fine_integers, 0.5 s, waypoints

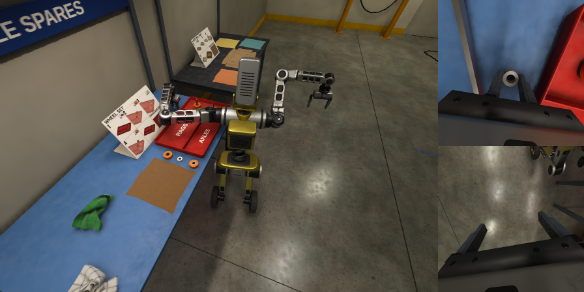R 246 -512 142, 0 0 -100, 0 100 0, 110. L 258 549 19, 25 -4 -97, -14 -99 0, 31. Base. Camera -1015 13 1005, 67 9 -74, 14 -99 0
24604,-51189,14153,-21,31413,-22,11000,25823,54879,1917,30891,-2116,3941,3096,0,0,0

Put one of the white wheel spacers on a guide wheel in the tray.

24674,-51183,14084,-15,31414,-24,11000,25823,54879,5417,30874,-2217,3944,2484,-47,0,0
